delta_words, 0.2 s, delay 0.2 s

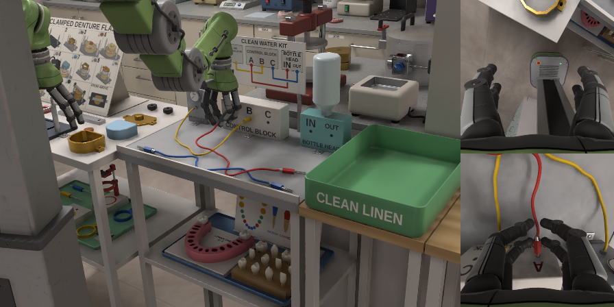R -56 555 1476, -5 100 0, -80 -4 59, 8, tips 18 -12 147, 18 13 147, -18 13 147, -18 -14 146. L -473 471 1301, 0 100 0, 97 0 -22, 126, tips 18 74 147, 18 -74 147, -18 -74 147, -18 74 147. Base. Camera 1459, -2 41 91, 100 5 0

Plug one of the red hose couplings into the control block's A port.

R right 0 tipaway 0 close 8t500507500i500492500m500499500r500499500 L tipaway 0 B500500500
